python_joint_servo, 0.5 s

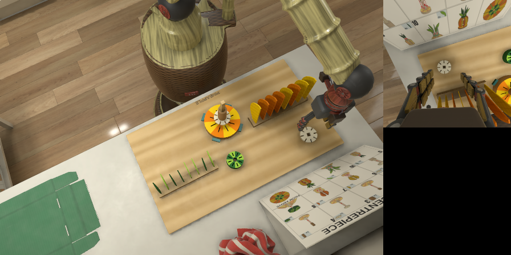R joints -40 16 24 85 0 55 35, 498 384 125, 0 -1 -100, 8 -100 1, 76. Torso joints 137. Camera 780 29 1028, -34 -4 -94, 12 99 -8
arm.servo_j([-0.690, 0.278, 0.418, 1.485, -0.009, 0.958, 0.612])
arm.gripper.move(0.076)
torso.move(0.137)

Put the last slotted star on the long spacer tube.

arm.servo_j([-0.700, 0.343, 0.466, 1.477, -0.003, 0.838, 0.618])
